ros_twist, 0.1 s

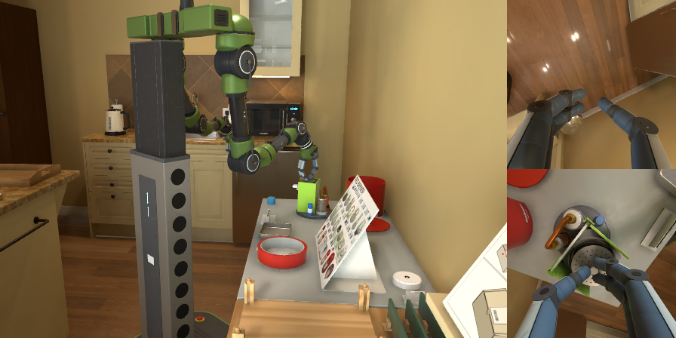R 527 -219 172, 0 0 -100, -94 33 0, 1, tips 0 -10 145, 12 10 147, -12 8 146. L 724 519 153, 27 7 -96, 93 25 27, 18, tips 0 18 146, 12 -16 146, -12 -17 146. Base. Camera -973 -1413 656, 68 70 -23, 72 -69 1

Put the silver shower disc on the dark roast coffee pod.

right_twist: {linear: {x: 0.002, y: -0.001, z: -0.003}, angular: {x: 0.01, y: 0.05, z: 0.00}}
right_gripper: {position: 0.000}
right_thumb: {thumb_x: 0.000, thumb_y: 0.000, thumb_z: 0.000}
right_index: {index_x: 0.000, index_y: 0.000, index_z: 0.000}
right_middle: {middle_x: 0.000, middle_y: 0.000, middle_z: 0.000}
left_twist: {linear: {x: 0.000, y: 0.000, z: 0.000}, angular: {x: 0.00, y: 0.00, z: 0.00}}
left_gripper: {position: 0.018}
left_thumb: {thumb_x: 0.000, thumb_y: 0.000, thumb_z: 0.000}
left_index: {index_x: 0.000, index_y: 0.000, index_z: 0.000}
left_middle: {middle_x: 0.000, middle_y: 0.000, middle_z: 0.000}
cmd_vel: {linear: {x: 0.000, y: 0.000}, angular: {z: 0.00}}
